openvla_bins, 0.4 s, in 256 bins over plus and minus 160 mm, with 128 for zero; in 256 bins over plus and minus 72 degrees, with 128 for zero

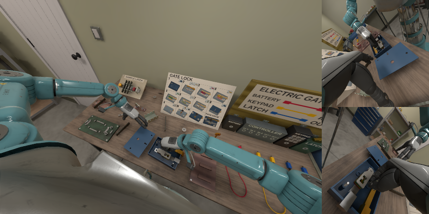R 35 226 575, -2 61 79, -92 -31 22, 3, tips 16 39 125, 21 55 125, 3 58 126. L -154 92 625, 0 67 75, -93 -28 25, 96, tips 16 25 118, 23 -120 118, 4 -120 123. Base. Camera 619, 0 -67 -75

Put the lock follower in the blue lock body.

128 128 128 128 128 128 30 128 123 128 128 133 128 128 133 128 128 128 128 128 128 128 255 128 128 128 128 128 128 128 128 128 128 128 128
